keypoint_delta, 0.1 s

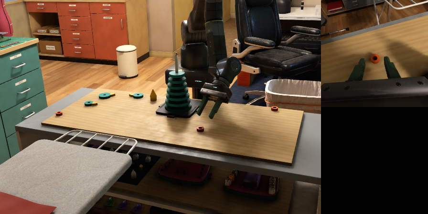R 143 593 1345, -50 62 -61, -78 0 63, 44. Base. Camera 662, -2 38 92, 100 5 0

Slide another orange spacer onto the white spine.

R496507494502501500501501500 B500500500
